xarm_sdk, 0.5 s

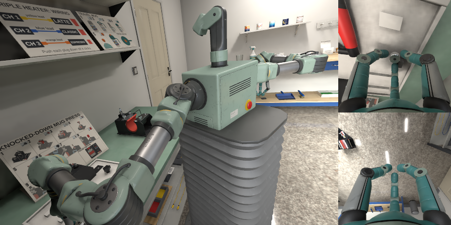R 104 -586 979, 0 0 -100, 100 -6 0, 14, tips 0 -15 147, 13 8 146, -13 7 146. L 151 639 864, 0 0 -100, -95 30 0, 32, tips 0 23 147, 21 -12 146, -21 -12 146. Base. Camera -376 556 1372, 76 -53 -38, -62 -77 -15
right.set_servo_cartesian([103.7, -585.8, 979.1, -180.0, 0.0, 86.7])
right.set_gripper_position(84)
right.move_thumb(0.0, -15.3, 146.9)
right.move_index(12.9, 7.5, 146.4)
right.move_middle(-13.0, 7.5, 146.4)
left.set_servo_cartesian([150.9, 639.2, 863.8, 180.0, 0.1, -107.4])
left.set_gripper_position(190)
left.move_thumb(0.0, 23.4, 146.6)
left.move_index(20.5, -11.9, 146.5)
left.move_middle(-21.4, -11.7, 146.3)
base.move(0.0, 0.0, 0.0)

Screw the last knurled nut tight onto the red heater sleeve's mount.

right.set_servo_cartesian([103.7, -585.9, 978.8, -180.0, 0.0, 86.7])
right.set_gripper_position(86)
right.move_thumb(0.0, -15.2, 146.9)
right.move_index(13.2, 8.1, 146.7)
right.move_middle(-13.3, 8.1, 146.7)
left.set_servo_cartesian([150.9, 639.3, 863.6, 180.0, 0.1, -107.4])
left.set_gripper_position(24)
left.move_thumb(0.0, 7.1, 140.6)
left.move_index(0.8, -1.2, 138.0)
left.move_middle(-2.5, -1.3, 138.6)
base.move(0.1, -0.1, 0.0)
